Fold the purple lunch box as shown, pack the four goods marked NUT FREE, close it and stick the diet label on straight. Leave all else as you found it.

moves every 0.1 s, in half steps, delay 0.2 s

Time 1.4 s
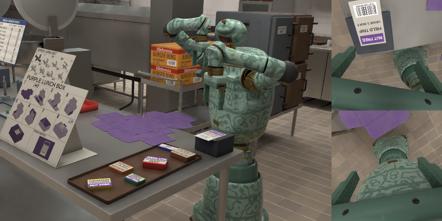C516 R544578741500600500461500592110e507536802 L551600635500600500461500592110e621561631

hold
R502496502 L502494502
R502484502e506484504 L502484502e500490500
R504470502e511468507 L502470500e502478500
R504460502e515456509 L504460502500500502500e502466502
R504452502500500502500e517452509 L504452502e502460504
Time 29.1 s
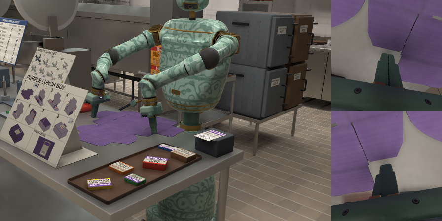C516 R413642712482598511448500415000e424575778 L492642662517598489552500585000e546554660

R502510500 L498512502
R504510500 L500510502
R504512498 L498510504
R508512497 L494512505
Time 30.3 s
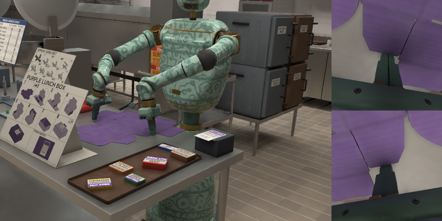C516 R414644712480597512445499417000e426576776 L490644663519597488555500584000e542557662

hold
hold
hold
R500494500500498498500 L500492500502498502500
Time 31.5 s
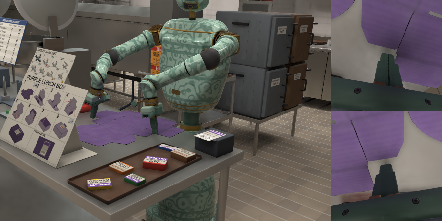C516 R412643713483598511448501415000e425576778 L492643663517598489552500585000e546555660

R504514500 L498514504
R508516497 L494516505
R513518493 L487518509
R519520489 L481520513
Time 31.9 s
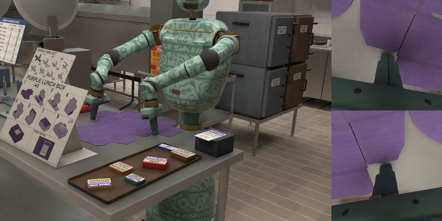C516 R412644712482598511448500415000e426576777 L492644663517598489552501585000e545556660

R525520486498500496500 L475520514
R525518488498502494500 L472518504504504504500
R523518490498508494500 L469518491504508506500
R519516493498512494500 L466516475504512506500
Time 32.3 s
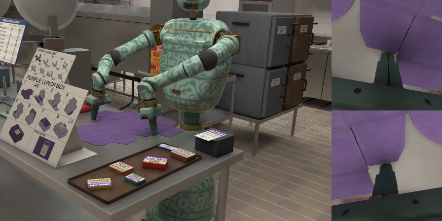C516 R413644712480597512448499415000e426577776 L491644663520597487552500585001e543557661

R496504496500500500500 L496504496500500500500
L496504496500500500500
R496504498500498498500
hold
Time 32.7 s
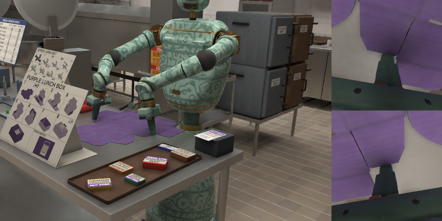C516 R414644712479597513444499417000e427577776 L490644662521597488555499584000e542557662

hold
hold
R500504500498502496500 L495504492500502504500
R500504502496506494500 L493504485501506508500
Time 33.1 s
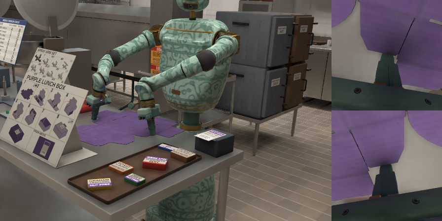C516 R414644711480597513445500416000e427576775 L490644662521597488555499584000e542557662

L491504485
R502506502 L489504487
R504506500500500498500 L489504493
R506506498 L488506497
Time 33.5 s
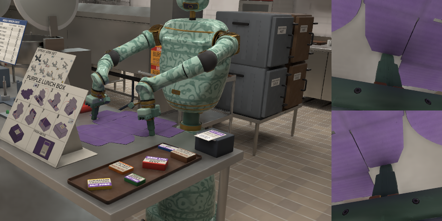C516 R414644712483598512443500418000e426576776 L489644660517598489557500582000e543557661

R510506497500502498500 L488506497500502502500
R512506495500504500500 L486506495500504502500
R514506495500504498500 L485506491500506502500
R514508495500504496500 L483506489500506502500
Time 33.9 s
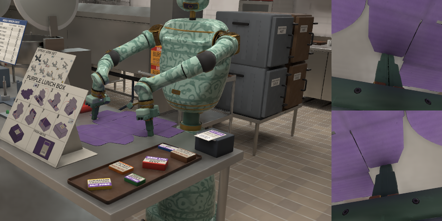C516 R414644712482598512442500419000e426577776 L487644659517598488558500581000e542558662

R514508495498506496500 L485506489500506502500
R516508495498506496500 L485506489500506504500
R517508493498506496500 L485506489502506504500
R517508493498506496500 L485506489502506502500
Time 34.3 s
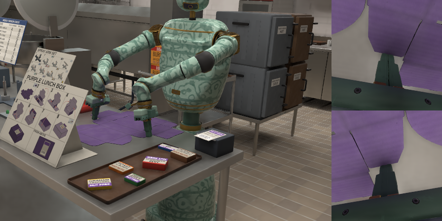C516 R414644712482598513438499421000e426576776 L485644656517598486562500579000e541559663

R517508493498506496500 L485506489500506502500
R517508493498506496500 L485506491500506504500
R517506493498504496500 L487506493502504504500
R517508493498504496500 L487506493502504502500
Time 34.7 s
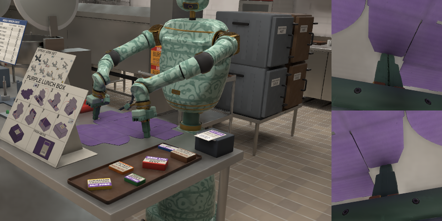C516 R415644712483597514434499424000e427576776 L484644653517598486565500576001e540560664

R517510491 L486508499
R517510489 L488510503
hold
hold
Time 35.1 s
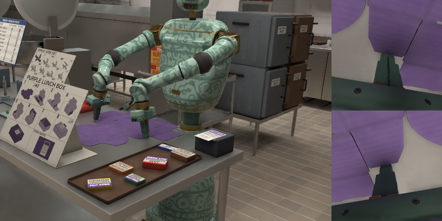C516 R416644712483597515433499426000e427576775 L483644651517597485567500574001e539560664

L490508505
R515508489 L490504505
L490502505
L490500505
L491496507
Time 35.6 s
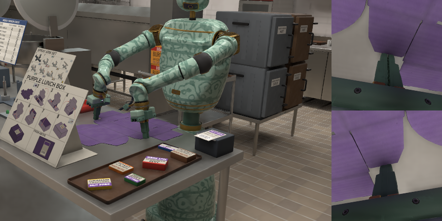C516 R416644712483597515433499426000e427576775 L482644651517597485567500574001e538560665

R515508491 L491490509504502504500
L491486509507502511500
L491484509511500515500
L491488509509500511500
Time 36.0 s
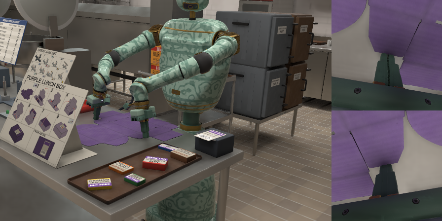C516 R416644712483597515433500426000e427576775 L482643651516598485568500574001e539560664

hold
hold
L491500509504500502500
hold
